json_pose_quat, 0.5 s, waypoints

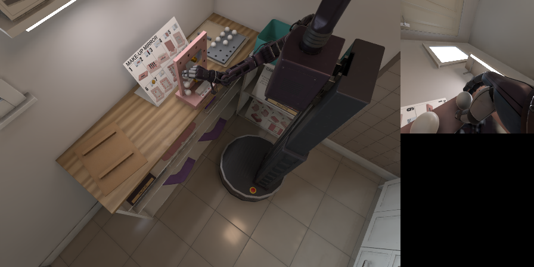R 518 24 1010, 95 27 -18, 2 51 86, 39, tips 12 13 104, 20 64 105, 5 65 105, -8 35 48, -18 34 43. Base. Camera 74 592 1817, 24 -36 -90, -87 -50 -4
{"arm": {"position": [0.518, 0.024, 1.010], "rotation": [0.500, 0.297, 0.710, 0.398], "gripper": 0.039, "thumb": [0.012, 0.013, 0.104], "index": [0.020, 0.064, 0.105], "middle": [0.005, 0.065, 0.105], "ring": [-0.008, 0.035, 0.048], "little": [-0.018, 0.034, 0.043]}, "base": [0.000, 0.000, 0.000]}

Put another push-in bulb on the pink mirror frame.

{"arm": {"position": [0.496, 0.017, 1.014], "gripper": 0.047, "thumb": [0.013, 0.009, 0.104], "index": [0.020, 0.069, 0.105], "middle": [0.005, 0.068, 0.105], "ring": [-0.008, 0.035, 0.055], "little": [-0.018, 0.033, 0.047]}}
